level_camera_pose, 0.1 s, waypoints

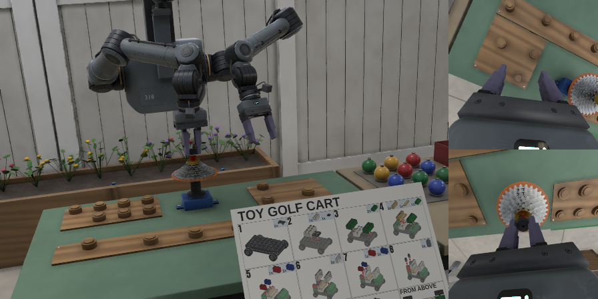R -122 404 1411, 0 100 0, -96 0 -28, 25. L 97 399 1491, 22 88 -43, -89 0 -46, 68. Base. Camera 581, -2 28 96, 100 6 0
R469601603500600500404500472025 L524600623522588457411500454068 B500500500

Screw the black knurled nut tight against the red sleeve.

R470601602500600500419500558000 L524600622
